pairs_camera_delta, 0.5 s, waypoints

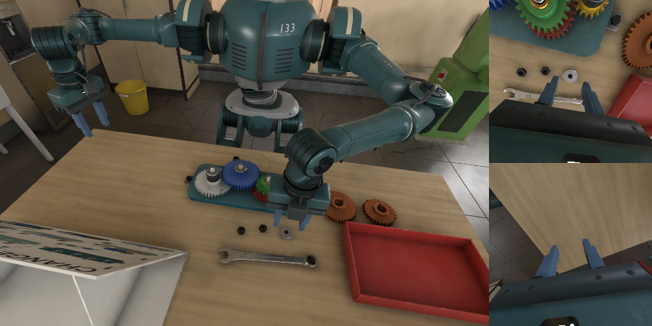R -398 -98 635, -3 72 70, -40 63 -66, 46. L 99 131 523, -3 71 70, 99 13 -10, 44. Base. Camera 502, 3 -72 -69

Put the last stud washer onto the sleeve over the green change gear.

R: position x=+0 y=+0 z=+0 | L: position x=-1 y=+24 z=+25 rotation rx=-0.3 ry=+0.0 rz=+0.0 | base forward=+0 left=+0 turn_left=+0.0
